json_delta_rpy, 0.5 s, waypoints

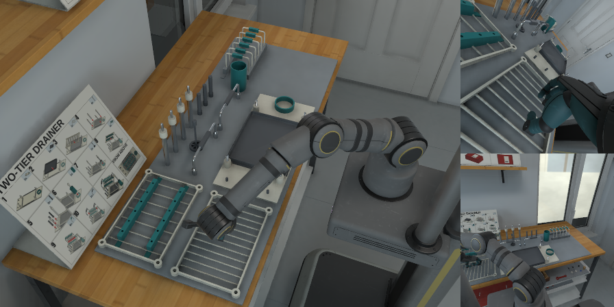R 429 286 51, 1 0 -100, 0 -100 0, 21, tips 13 16 91, 14 63 92, 5 37 63. Base. Camera 156 947 1141, 25 -63 -74, -93 -37 0

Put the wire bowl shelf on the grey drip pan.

{"arm": {"position": {"x": 1.4, "y": 1.9, "z": -44.4}, "rotation": {"roll": -0.2, "pitch": 0.5, "yaw": 0.0}, "thumb": {"thumb_x": 0.2, "thumb_y": 0.2, "thumb_z": -0.1}, "index": {"index_x": -0.2, "index_y": 0.1, "index_z": 0.0}, "middle": {"middle_x": 0.0, "middle_y": 0.0, "middle_z": 0.1}}}
